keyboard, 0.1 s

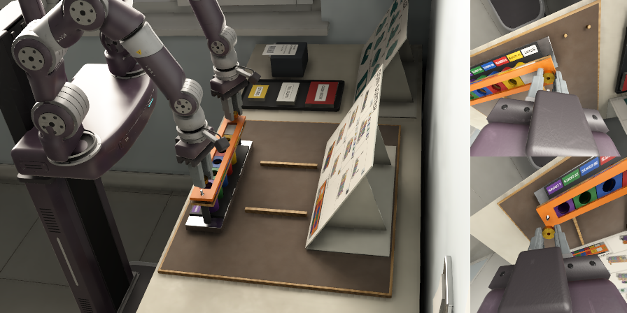R -187 894 1109, 1 100 -1, 51 0 86, 24. L -120 930 1432, 0 100 0, 69 0 72, 23. Base. Camera 1071, -7 60 80, 99 12 0

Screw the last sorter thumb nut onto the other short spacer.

R> a2 f2 w1 x8 L> x10
